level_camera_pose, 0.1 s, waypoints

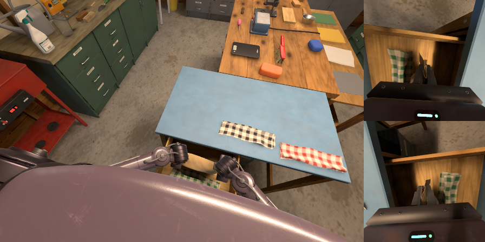R 202 764 176, 17 97 18, -27 22 -94, 10. L -20 765 239, -4 97 25, 26 -23 94, 8. Base. Camera 1618, 0 86 52, 100 0 0
R550691294517597518473522406010 L495691310496597525526477594008 B500500500

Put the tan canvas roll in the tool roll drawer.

R550695294515597519474523406005 L495695310498597524527477594005
